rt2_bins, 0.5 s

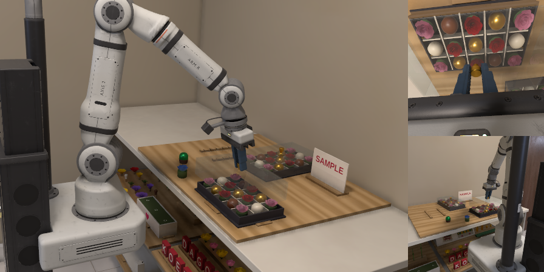R 434 -153 917, 23 0 -97, 1 100 0, 17. Base. Camera -265 -1177 1404, 46 83 -31, 88 -47 6

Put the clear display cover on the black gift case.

0 128 128 118 128 128 128 236 128 128 128
